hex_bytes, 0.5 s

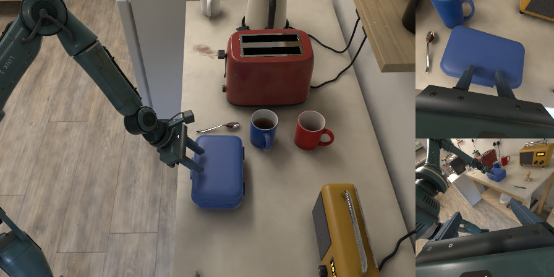R -442 644 15, 42 36 83, 85 17 -51, 110. L -49 867 582, 62 78 -1, -2 0 -100, 47. Camera 961, -2 80 60, 100 3 0

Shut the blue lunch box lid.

8008008008008008000009797F64567F281181745B
